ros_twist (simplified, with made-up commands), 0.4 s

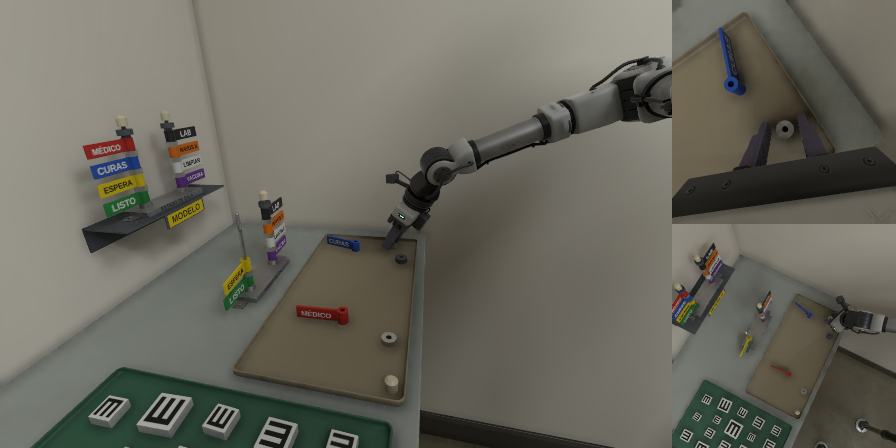R 754 -94 23, 45 13 -88, 27 -96 0, 38. Camera 256 467 381, 73 -57 -38, -63 -78 -5

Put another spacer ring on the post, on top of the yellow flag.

twist: {linear: {x: 0.000, y: 0.001, z: -0.004}, angular: {x: 0.00, y: 0.00, z: 0.00}}
gripper: {position: 0.000}
